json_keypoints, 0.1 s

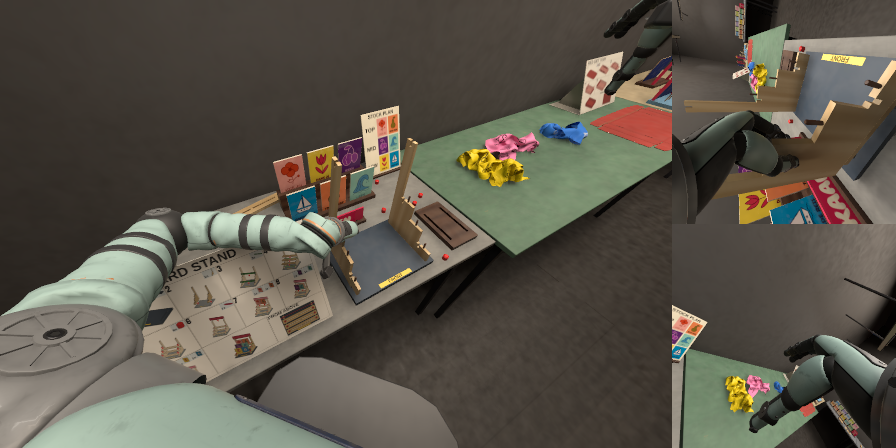R 589 -244 566, 49 0 -87, 87 0 49, 81, tips 13 -10 103, 18 89 104, 3 90 105. L 462 133 170, 39 39 -83, -70 71 0, 5, tips 12 -31 105, 20 -48 106, 5 -48 105. Base. Head 17 46. Camera 93 23 659, 62 20 -75, 30 -96 -1
{"right": {"points": [529.2, -243.6, 670.8, 544.9, -243.9, 541.6, 632.3, -244.0, 591.4], "thumb": [12.7, -10.4, 103.3], "index": [17.8, 89.0, 104.3], "middle": [3.4, 89.7, 105.3]}, "left": {"points": [415.0, 86.4, 270.1, 453.7, 142.0, 170.3, 471.0, 124.5, 170.2], "thumb": [12.4, -30.7, 104.6], "index": [19.8, -47.5, 105.8], "middle": [5.1, -48.2, 105.3]}, "base": [0.0, 0.0, 0.000], "head": [0.300, 0.808]}

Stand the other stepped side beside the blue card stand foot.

{"right": {"points": [529.4, -243.5, 670.7, 545.2, -243.7, 541.5, 632.5, -243.9, 591.4], "thumb": [12.6, -10.3, 103.3], "middle": [3.4, 89.6, 105.3]}, "left": {"points": [415.0, 86.3, 270.7, 455.3, 140.1, 170.8, 469.3, 125.9, 170.8], "thumb": [12.9, -41.3, 101.4], "index": [18.7, -42.1, 103.7], "middle": [4.8, -43.5, 103.2]}, "base": [-0.1, 0.2, 0.000], "head": [0.298, 0.806]}
